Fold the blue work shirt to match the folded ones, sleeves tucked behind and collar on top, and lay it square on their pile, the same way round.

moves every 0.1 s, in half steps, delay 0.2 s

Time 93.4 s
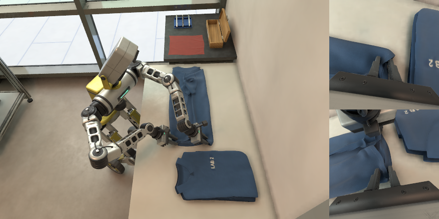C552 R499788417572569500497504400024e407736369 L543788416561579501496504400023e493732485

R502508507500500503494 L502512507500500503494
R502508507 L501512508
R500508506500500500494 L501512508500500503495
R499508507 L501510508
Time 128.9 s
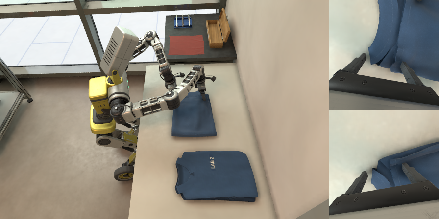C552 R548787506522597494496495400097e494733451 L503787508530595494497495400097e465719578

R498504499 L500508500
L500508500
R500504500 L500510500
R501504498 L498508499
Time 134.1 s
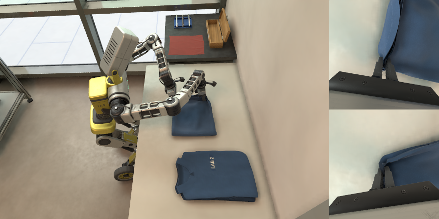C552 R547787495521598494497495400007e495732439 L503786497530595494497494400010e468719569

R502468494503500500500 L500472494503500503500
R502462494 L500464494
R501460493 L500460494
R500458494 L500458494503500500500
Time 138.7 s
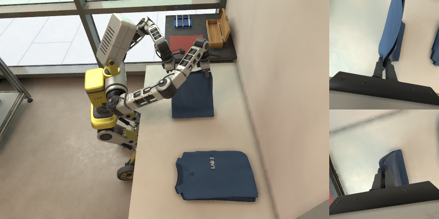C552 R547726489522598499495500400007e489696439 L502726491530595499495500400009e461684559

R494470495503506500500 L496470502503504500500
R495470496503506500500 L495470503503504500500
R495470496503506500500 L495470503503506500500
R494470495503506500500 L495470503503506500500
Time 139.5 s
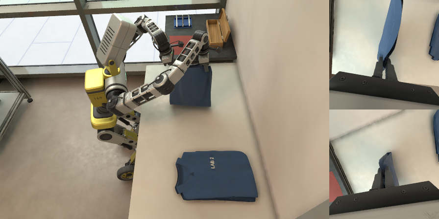C552 R545714487522597501488504401007e486691440 L500714492530595501488504401009e458680557

R491474489506516500500 L494476513507514498500
R492474488507520498500 L496476517507518498500
R488476487510522498500 L497474521510522498500
R486478486510526498500 L498476524510526498500
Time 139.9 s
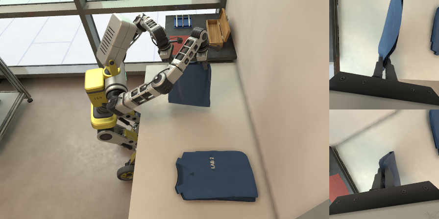C552 R543708485523597503478508403007e485688439 L499708495531595502478509403009e456678558

R483478486511528496500 L498478524511528496500
R482480487510528495500 L499480526510528495500
R482482484510528495500 L502482525510528495500
R480484486510528495500 L502484525510528495500
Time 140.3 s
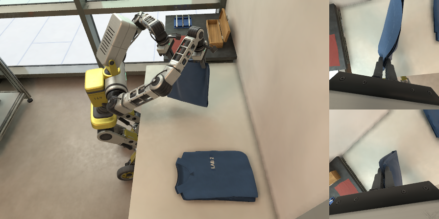C552 R539703482527596506459517410007e483686433 L498703500534594502460517410009e454677561

R479486487511528493500 L502486525511528493500
R479488487511528493500 L503488524509528492500
R479488490508528494500 L503490521508526494500
R478490492508526494500 L503490521508526494500
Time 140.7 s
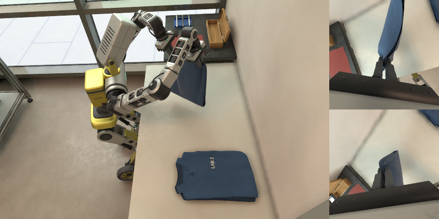C552 R535700480532595506444524421007e481685426 L499700505538593502444524421009e453677566

R477490491508526494500 L505490522508526494500
R477490491506526492500 L506490521506526492500
R475492492506526492500 L506492518506526492500
R475492495506526492500 L509492518506526492500
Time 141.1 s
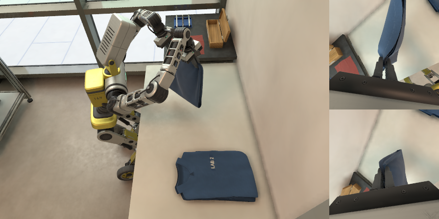C552 R530697477539592505430533437007e478683421 L500698511543590499430533437009e452678572

R475494495506526492500 L509492518506524492500
R474494496504524493500e477480491 L507494516505524491500
R474494496504524493500e471472491 L508494515505524491500
R476494498504524493500e477478493 L507494514505524491500
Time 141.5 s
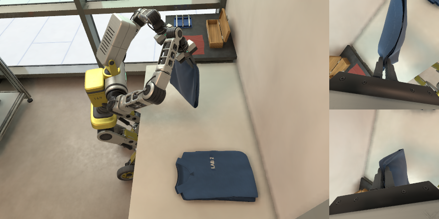C552 R524696476545589501421540454006e476682417 L502696515548588494421540453009e451680577

R479496497504522493500e483484496 L508496512504522493500
R479498500504520493500e480482499 L508498512502520491500
R479498500504520493500e476478501 L507498511502520491500
R480498499502518494500e479482503 L506496508502518494500
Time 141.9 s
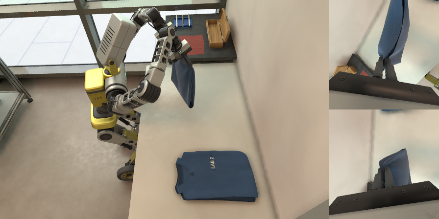C552 R519695476550586495417546469006e470677416 L503695517552585488417546469008e451683582

R482498500502516494500 L508498506502516494500
R486498501502514494500 L508500506502514494500
R487500502501512496500 L505500507501512496500
R492500501500508497500 L502498504500508497500
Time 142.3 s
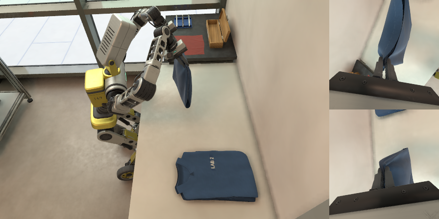C552 R515695476554584490416551481006e466673416 L505695519554582482416551481008e450686586

hold
hold
hold
hold
hold
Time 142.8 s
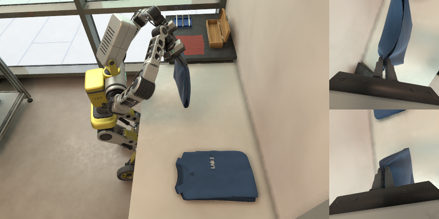C552 R514695476554583487416553485006e465672417 L505695520555581480416552485008e450687588

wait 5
B498500505
B493500517
B486500533
R496498502 B479499548
R497498503 L496498502 B474498559
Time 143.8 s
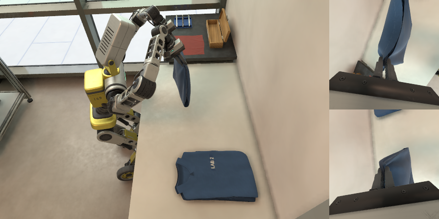C552 R513695479555583489417552482006e466672418 L503695523555581482417552482008e447687588

B471498565
L499500502 B470499567
B472499565
L500500500500498500500 B475498559
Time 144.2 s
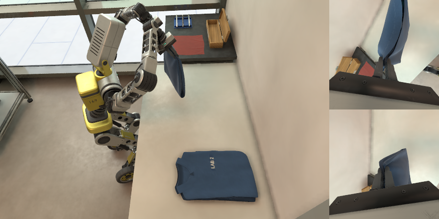C552 R502695498556583499422552467006e467672428 L484695539558581492421552467008e419687592

B480498548
B486499533
R501500498 B493500517
L503500500 B496500506
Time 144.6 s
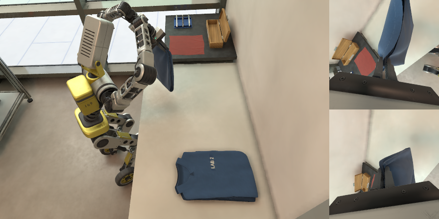C552 R489695512555583509428553454006e466672438 L465695549558581502428552454008e390687591

B491500507
B482500515
B471500525
B462499532
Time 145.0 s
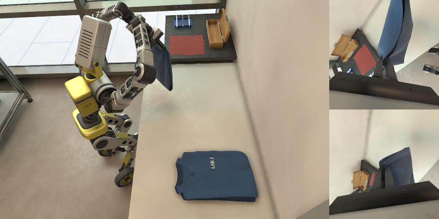C552 R487695513555583510429552453006e465672440 L462695550558582504429552452008e383687590

B455498539
R498498499 B448498544
B442498549
B438497553
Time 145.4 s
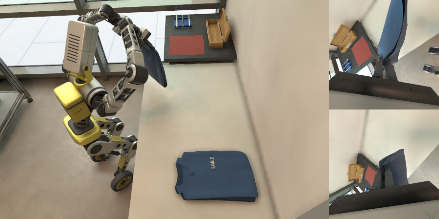C552 R468695514553583516435552445006e456672439 L438695548557581510435552444008e361687581

L497498500 B435496557
B433496558
B432497559
B433497558
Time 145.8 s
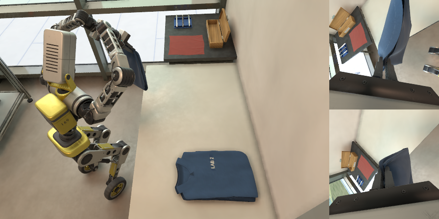C552 R439695512550583525445552435006e441672436 L404695540555581520446552434008e324687560

R500500500 B435496556
B438496553
B443497550
B449498545
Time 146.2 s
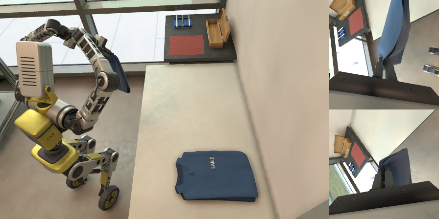C552 R413695505546583532456553427006e425672430 L374695528551581528456552427008e287687531

B455499539
B463499532
L503500500 B471499524
B481500517
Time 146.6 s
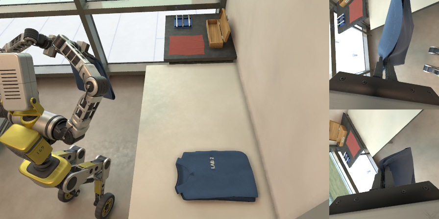C552 R389695495540583539468553421006e413672423 L347695512546581535468553421008e263687504

R504500501 B490500509
B497500501
R503502500 B500500494
B501500487
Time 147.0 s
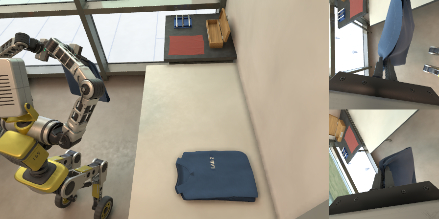C552 R383695491538583541471553420006e409672420 L340695506545581537472553420008e255687493

B500500480
B499500473
R501498498 L501500498 B499500467
B500500461
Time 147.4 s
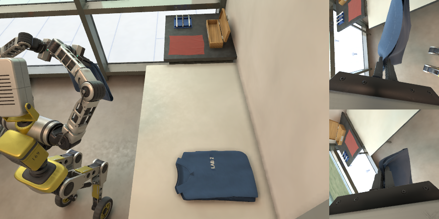C552 R387695488540583539467553422006e410672416 L346695505546581535468552421008e258687495

B500500456
B500500450
R501500498 L501498498 B500500444
L501498498500502500500 B500500439
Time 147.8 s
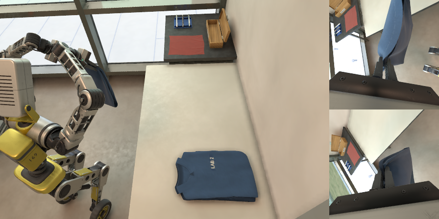C552 R398695478545583533458553426006e411672404 L359695500550581529458552426008e270687500

B500500435
L500500500 B500500431
B500500428
B500500425
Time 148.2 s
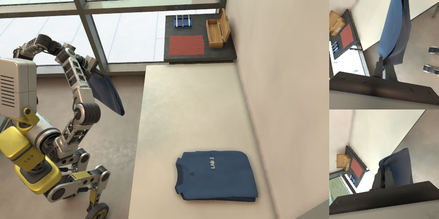C552 R411695459550583524444553436006e411672386 L377695488555582518444552436008e289687506

R500500497500502500500 B500500422
B500500419
B500500418
B500500417
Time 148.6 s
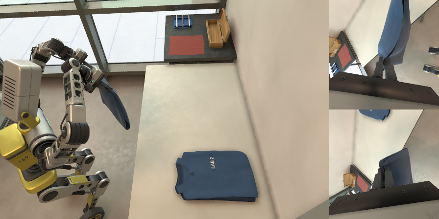C552 R422695434555583512431553451006e405672363 L396695471558582505431552450008e314687508

B500500417
B500500417
B500500418
B500500419
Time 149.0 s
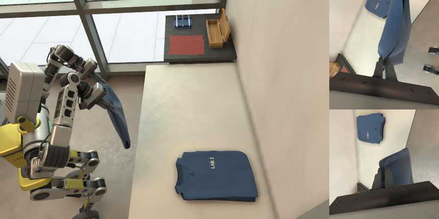C552 R427695405556583497420553470006e392672341 L411695447557582490420552470008e341687504

B500500421
B500500424
B500500426
B500500429
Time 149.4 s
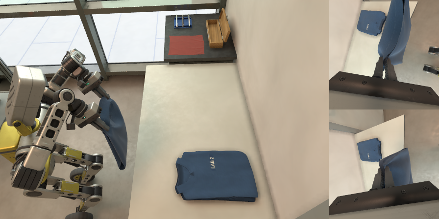C552 R425695376553583484415553491006e375672322 L420695421553582477415552490008e366687494

B500500434
B500500438
R500498503 B500500442
B500500448
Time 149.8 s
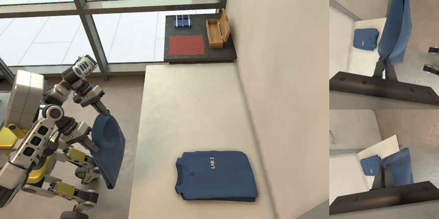C552 R417695353549583473415553509006e356672310 L421695397547582466415552508008e385687479

B500500454
R500500500 B500500459
B500500465
B500500471
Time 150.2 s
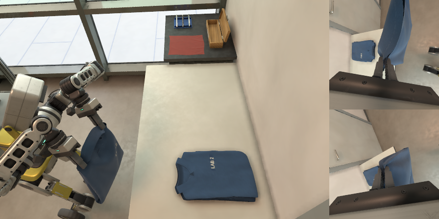C552 R408695337544583466418553522006e341672305 L420695380541581459417552521008e397687466

R502500501 L500500503 B500500478
B500500484
R500500503500500500500 L500500503 B500500491
B501500498
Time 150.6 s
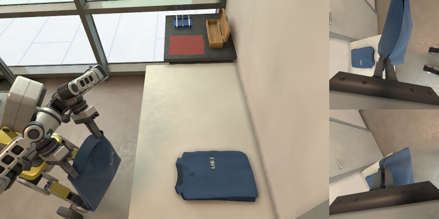C552 R403695329541583462420553528006e332672302 L418695372537581456420552528008e403687458

B508500504
B518500509
B529500513
B538501517
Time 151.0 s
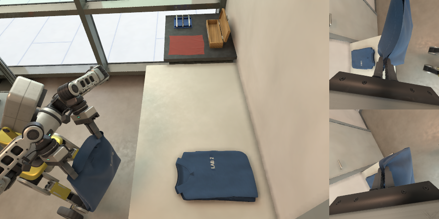C552 R404695329541583462420553528006e332672302 L419695371538581456420553528008e405687457

B546501522
R503500500 L502500501 B553501525
B559501528
B564502530
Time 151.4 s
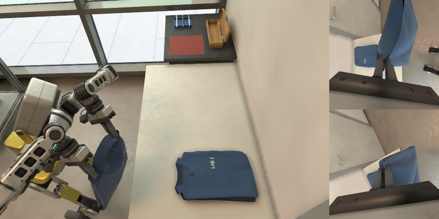C552 R422695329543583464419553524006e353672298 L435695372540581457418552524008e416687457

R502500501 L502500501 B566502531
B566502531
B565502531
B563502530
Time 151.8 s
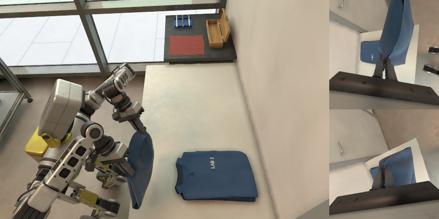C552 R459695332546583469416552516006e388672294 L467695376544581462416552516008e437687458

B558502528
B552501525
B545501521
B537500517
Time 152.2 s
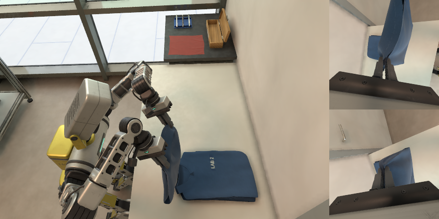C552 R491695337549583473415552509006e424672294 L495695382547582466415552508008e458687461

B528500513
B518500509
hold
hold
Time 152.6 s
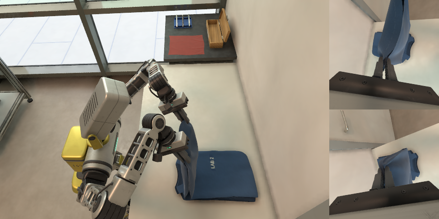C552 R508695341550583475415552504006e446672295 L510695386548582468415552504008e471687464

R496498499
hold
hold
hold
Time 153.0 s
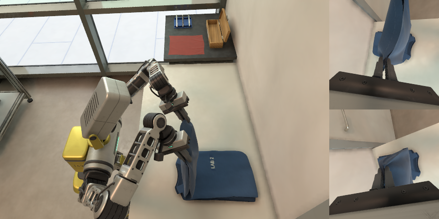C552 R508695342550583475415553504006e448672295 L510695386549581468415552504008e472687465

hold
hold
hold
hold
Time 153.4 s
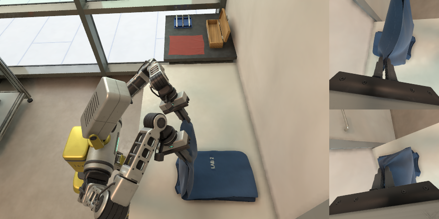C552 R509695342550583475415553504006e448672295 L510695386549581468415552504008e472687465

hold
hold
hold
hold
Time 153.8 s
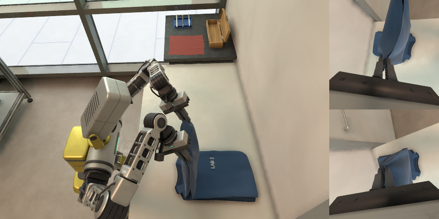C552 R509695342550583475415553504006e448672295 L511695386549581468415552504008e472687465

hold
hold
hold
R503500500 L503500500
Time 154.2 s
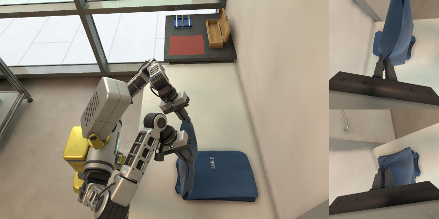C552 R509695342550583475415553504006e448672295 L511695386549581468415552504008e472687465

R506500500500498500500 L507500501
R511500499500498497500 L513500503500500497500
R516498500 L517500501
R521500503501500496500 L521500503500498494500
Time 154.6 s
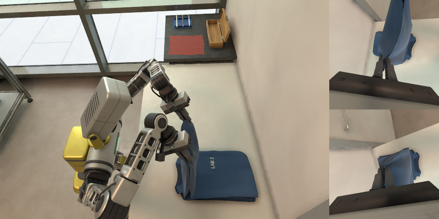C552 R510695342551583476415553503006e449672295 L512695386549581468415553504008e472687464

R529500503500500494500 L527500502500498494500
R534500503498500493500 L533498502498500493500
R537500503499500492500 L537498503499500492500
R541500501501500490500 L541500504501500490500
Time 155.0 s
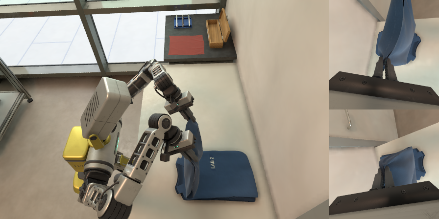C552 R515695342553581476417556503006e450673296 L517695387552579468417556503008e473688464

R544500501501500490500 L544502504501500490500
R548502502499498489500 L547502503499498489500
R551502504499498489500 L550502503499498489500
R553500503499500489500 L554500501499500489500
